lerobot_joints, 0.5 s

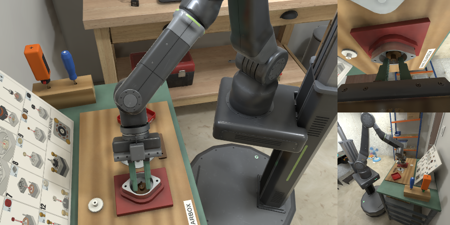R joints -52 35 91 46 44 90, 323 440 919, -21 54 -82, -94 -35 0, 20. Torso joints 435. Base. Camera 178 780 1564, 15 -67 -73, -98 -22 0
{"j1.pos": -51.7, "j2.pos": 35.5, "j3.pos": 91.0, "j4.pos": 46.0, "j5.pos": 43.6, "j6.pos": 89.7, "grip.pos": 19, "t1.pos": 434.8, "forward.pos": 0.0, "left.pos": 0.0, "turn_left.pos": 0.0}

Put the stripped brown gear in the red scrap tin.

{"j1.pos": -51.7, "j2.pos": 35.6, "j3.pos": 91.1, "j4.pos": 46.1, "j5.pos": 43.5, "j6.pos": 89.6, "grip.pos": 0, "t1.pos": 434.7, "forward.pos": 0.0, "left.pos": 0.0, "turn_left.pos": 0.0}
